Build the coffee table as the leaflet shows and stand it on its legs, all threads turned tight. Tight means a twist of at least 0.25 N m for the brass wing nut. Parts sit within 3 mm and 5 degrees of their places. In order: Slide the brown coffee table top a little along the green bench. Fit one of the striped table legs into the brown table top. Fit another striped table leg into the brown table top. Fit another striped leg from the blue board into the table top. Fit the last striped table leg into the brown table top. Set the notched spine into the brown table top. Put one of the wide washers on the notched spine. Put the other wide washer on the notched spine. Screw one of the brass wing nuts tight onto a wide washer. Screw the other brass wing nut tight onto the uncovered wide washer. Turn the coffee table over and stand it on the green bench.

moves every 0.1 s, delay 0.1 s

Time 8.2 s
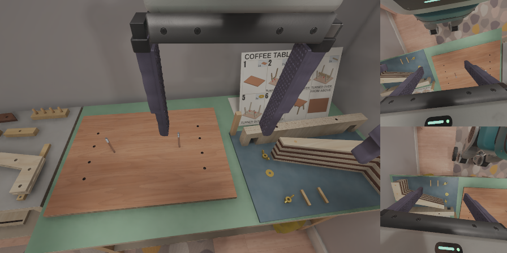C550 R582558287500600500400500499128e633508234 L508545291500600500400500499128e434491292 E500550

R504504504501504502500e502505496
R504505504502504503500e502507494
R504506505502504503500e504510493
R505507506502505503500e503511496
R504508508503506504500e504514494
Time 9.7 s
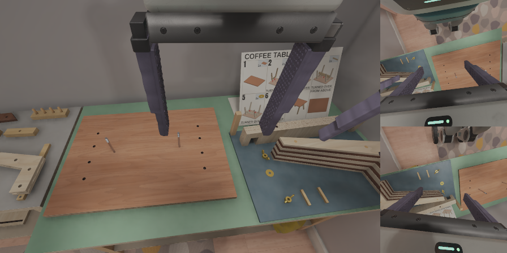C550 R581574303478596516406475521128e637534234 L508546291500600500400500499128e434491292 E500550

R476512521504498503500e496511522
R474511521504498502500e495508524
R474509520504497501500e494507525
R474507519504496499500e492502528
R474507518504495498500e492498527
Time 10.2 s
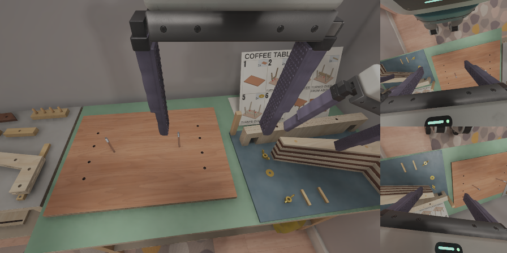C550 R568580314472594521406469516128e634541247 L508545291500600500400500499128e434491292 E500550

R475506517505494497500e491495526
R477505516505494496500e490493526
R479504515505495495500e490490524
R482503514505495494500e489486523
R485502513505495494500e490484520
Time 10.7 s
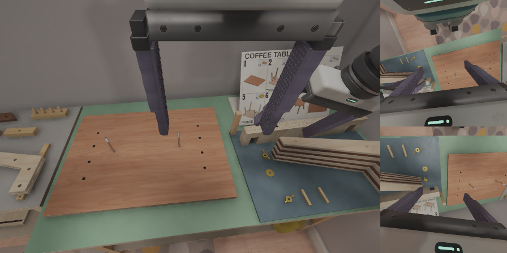C550 R555583323477594526403475504128e629538262 L508545291500600500400500499128e434491292 E500550

R488502512506496493500e491484517 Le500502499
R491501511506497493500e490483515
R494500511505497493500e491482513
R496499510504497493500e492482511
R498499509504497494500e492485509
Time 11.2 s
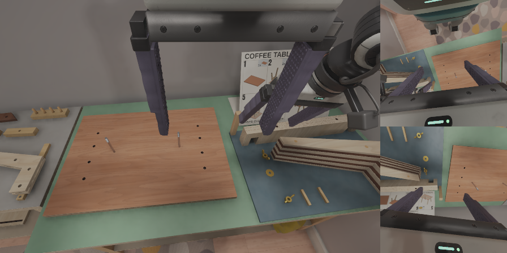C550 R549584330487593534401488495128e623529272 L508545291500600500400500499128e434491292 E500550

R500499508504498495500e495487505
R500499507504499495500e495488505
R500499506503499496500e494490505
R500499504502499497500e496492503
R501499503
